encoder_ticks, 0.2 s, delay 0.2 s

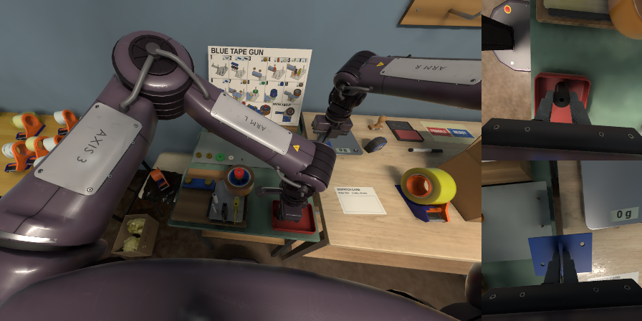R joints 117 30 -132 77 -67 28 -46, 584 -257 979, 0 0 -100, 0 -100 0, 5. L joints 109 -11 -112 100 -61 14 111, 329 -113 913, 0 0 -100, 100 0 0, 27. Torso joints 734. Base. Head 6 53. Camera 131 5 1437, 60 6 -80, 10 -100 0
3376,2390,543,2924,1282,2368,1525,5,3290,1920,773,3183,1349,2210,3309,27,734,0,0,2048,2113,2646

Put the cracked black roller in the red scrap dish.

3376,2390,544,2924,1282,2368,1525,0,3290,1920,774,3183,1348,2210,3311,42,734,0,0,2048,2114,2647
